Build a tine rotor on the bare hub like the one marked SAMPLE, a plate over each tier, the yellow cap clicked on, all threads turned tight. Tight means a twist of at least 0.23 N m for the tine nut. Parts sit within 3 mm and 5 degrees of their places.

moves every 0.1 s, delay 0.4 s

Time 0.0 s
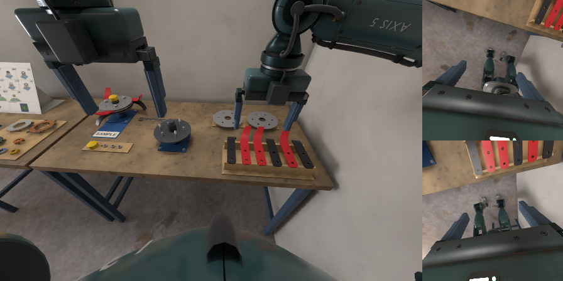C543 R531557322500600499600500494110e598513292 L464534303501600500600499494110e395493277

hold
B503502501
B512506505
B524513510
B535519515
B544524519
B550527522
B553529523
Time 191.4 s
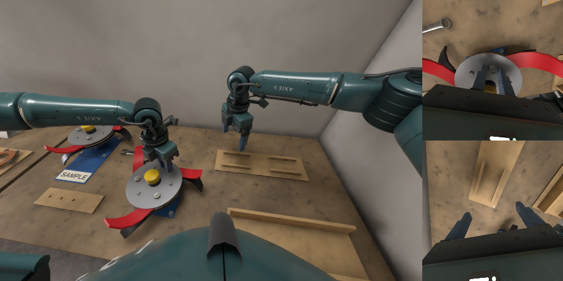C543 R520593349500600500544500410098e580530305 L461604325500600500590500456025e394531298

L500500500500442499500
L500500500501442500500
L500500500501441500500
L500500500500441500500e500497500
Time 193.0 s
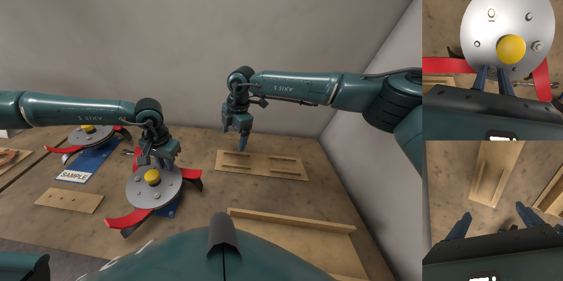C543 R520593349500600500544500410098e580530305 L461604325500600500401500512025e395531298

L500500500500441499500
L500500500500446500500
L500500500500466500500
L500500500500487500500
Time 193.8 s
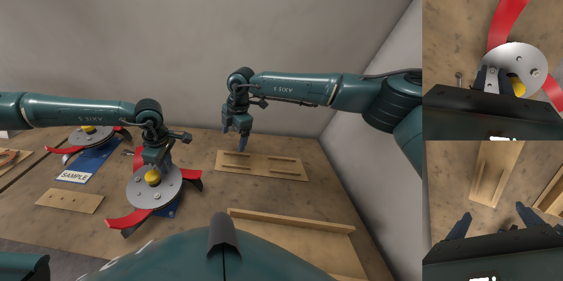C543 R520594349500600500544500410098e580530305 L461604325500600500482500402025e395532298

hold
hold
L500500500500504500500
L500500500500524500496e501497500
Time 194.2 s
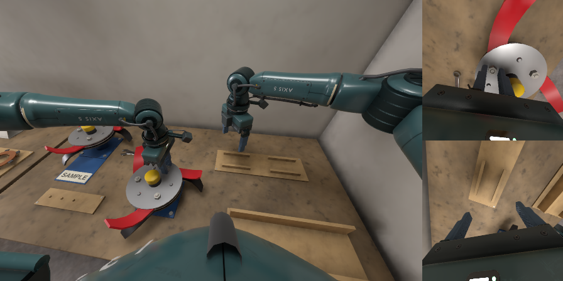C543 R520594349500600500544500410098e580530305 L461604325500600500482500402017e395532298

L500500500500546500500
L500500499500557501500
L500500499499558501500
L500500499499558500500e502499501
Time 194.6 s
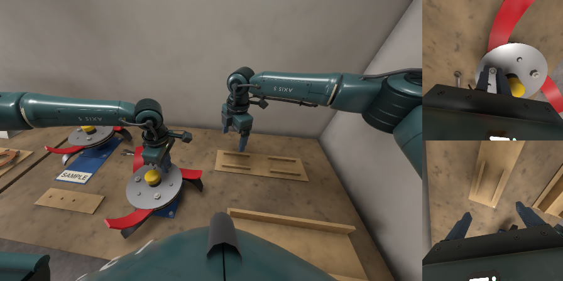C543 R520594349500600500544500410098e580531305 L461604325500600500475500403016e395531298

L500500499499558500500
L500500499500558500500
L499500499500558500500
L499500499499559501500e500499500
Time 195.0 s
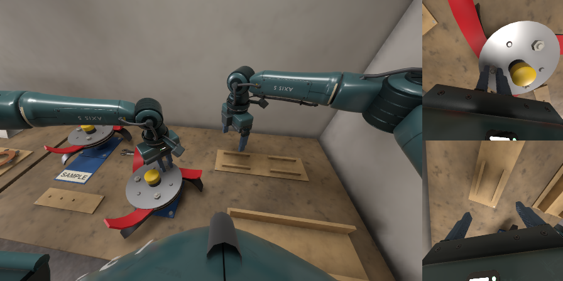C543 R520593349500600500544500410098e580530305 L461604325500600500412500453016e395531298

L499500499499558501500
L499500499499558501500
L499500499500558501500e500500500
L499500499500557500500
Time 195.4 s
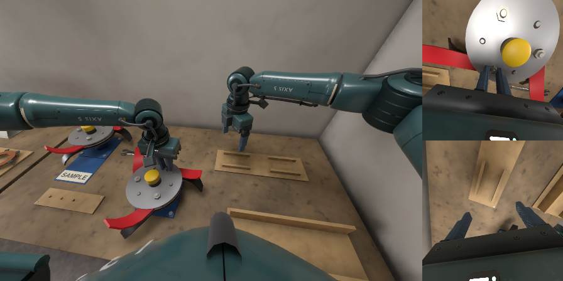C543 R520594349500600500544500410098e580530305 L462604325500600501407500538016e394531298

L499500499499558501500
L498500500499559501500e500499500
L498500500499559501500
L498500500500558501500
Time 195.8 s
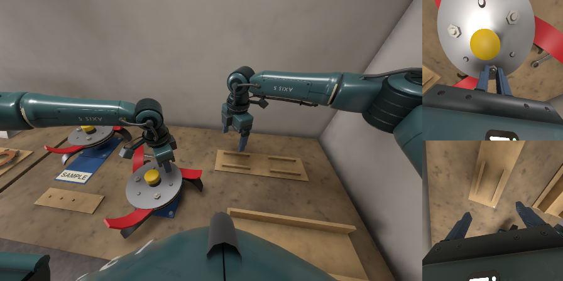C543 R520593349500600500544500410098e580530305 L462604325500600501469499595016e394532298

L499500500500558500500e501499500
L499500500499557501500
L499500500499558501500
L499500500500558501500
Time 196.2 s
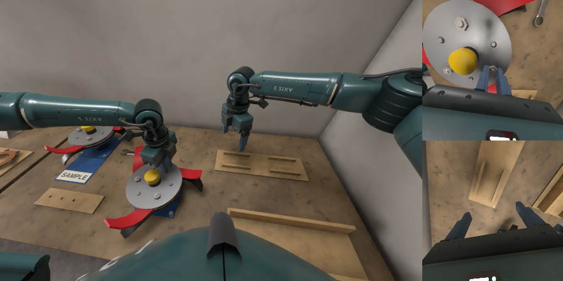C543 R520594349500600500544500410098e580530305 L462604325500600500553500585016e394532298

L499500500500558500500e501498500
L499500500499559500500
L499500500500555501500
L500500500500534501500
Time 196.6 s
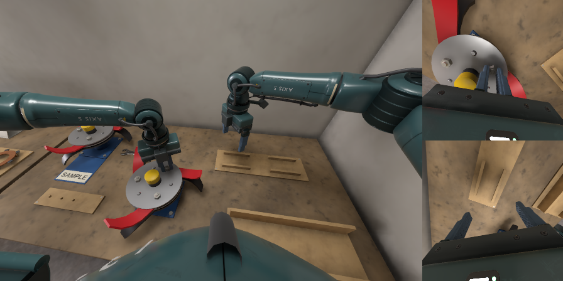C543 R520593349500600500544500410098e580530305 L462604325500600500599500515016e394532298

L500500500500512500500
L500500500500502500500
hold
L500500500500500500510
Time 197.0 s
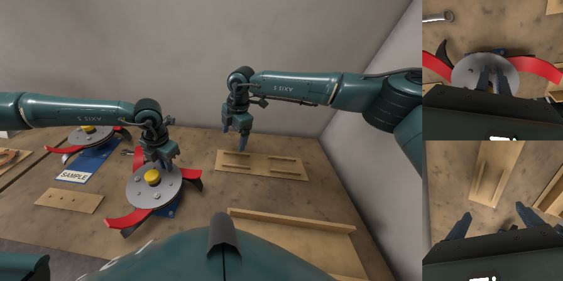C543 R520593349500600500544500410098e580530305 L461604325500600500579500438016e394532298

L500500500500500500508
hold
hold
L500500500500496500500
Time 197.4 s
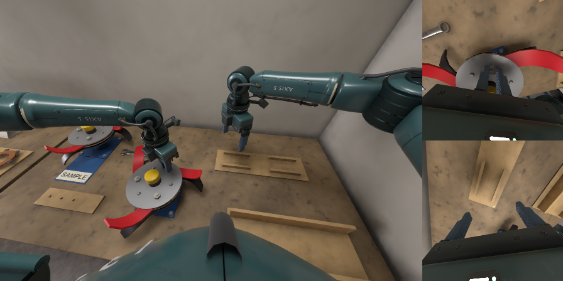C543 R520593349500600500544500410098e580530305 L461604325500600500576500435018e394532298

L500500500500476500500
L500500500500454500500e500498500
L500500500500444500500
L500500500501441500500
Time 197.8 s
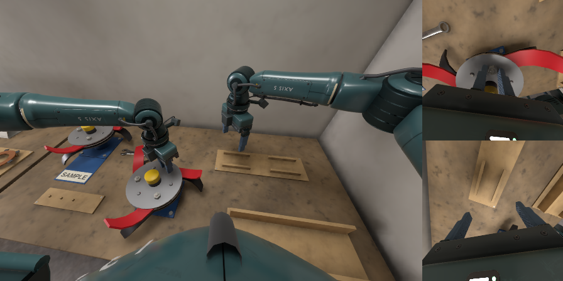C543 R520593349500600500544500410098e580530305 L461604325500600500576500435024e394532298

L500500500501442500500
L500500500500442499500e501497500
L500500500500442499500
L500500500500442500500
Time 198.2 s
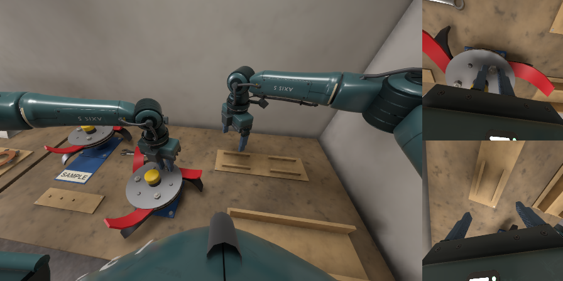C543 R520593349500600500544500410098e580530305 L461604325500600500600500497024e394532298

L499500500500442500500
L500500500501442500500
L500500500501441500500e500498500
L500500500500442500500
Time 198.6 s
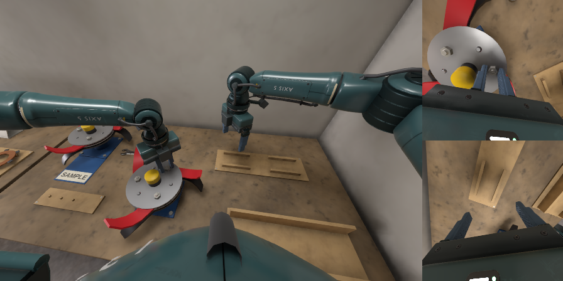C543 R520593349500600500544500410098e580530305 L461604325500600500567500574024e394531298

L500500500500442500500
L500501500501442500500e500499500
L500500500501442500500
L500499500501442499500
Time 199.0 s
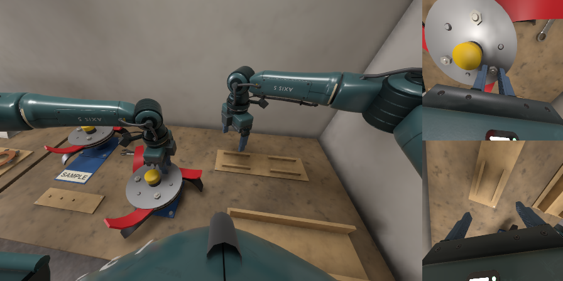C543 R520593349500600500544500410098e580530305 L461604325500600500485500599024e394532298

L500500500500441499500e501497500
L500500500500442500500
L500500500500442500500
L500500500501442500500
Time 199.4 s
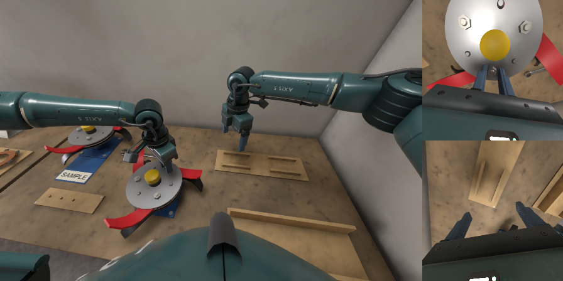C543 R520593349500600500544500410098e580530305 L461604325500600500415500553024e394532298

L500500500501442500500
L500500500500442500500e502497501
L500500500500442500500
L500500500500446500500
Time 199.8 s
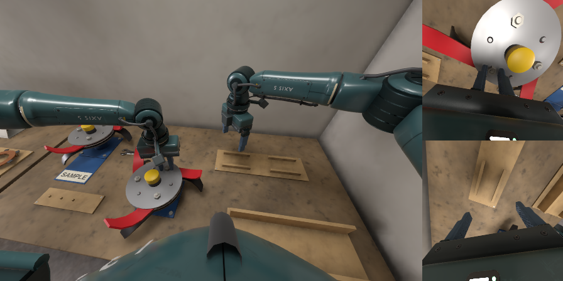C543 R520593349500600500544500410098e580530305 L461604325500600500405500469024e394531298

L500500500500467500500
L500500500500488500500
hold
hold
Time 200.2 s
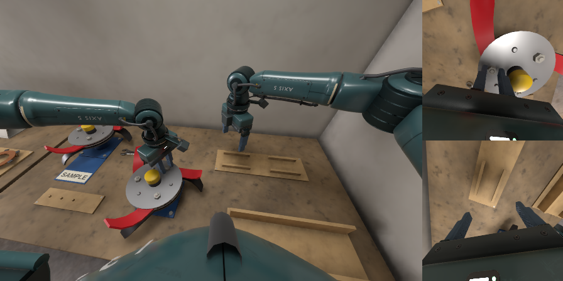C543 R520593349500600500544500410098e580530305 L461604325500600500463500407024e395531298

L500500500500500500489
hold
hold
hold
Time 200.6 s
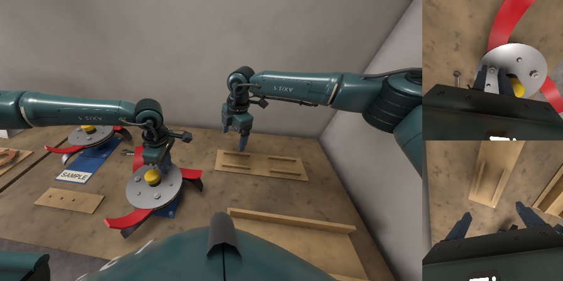C543 R520593349500600500544500410098e580530305 L461604325500600500482499402024e395531298

L500500499500504500500
L500500499500525500496
L500500499500546500500
L500500499499556500500e500499500
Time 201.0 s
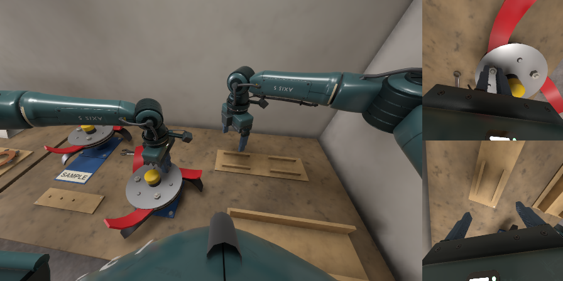C543 R520593349500600500544500410098e580530305 L461604325500600500482500402016e395531298

L500500499499559500500
L499500499500559501500
L499500499500559501500
L499500499499559501500e500498500
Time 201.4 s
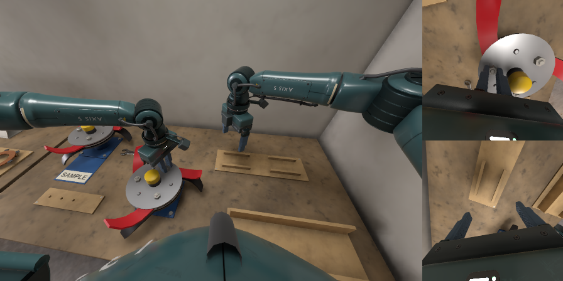C543 R520593349500600500544500410098e580530305 L461604325500600500432500426016e395531298

L499500499499559501500
L499500499499559501500
L499500499499558501500
L499500499499558501500e500499500
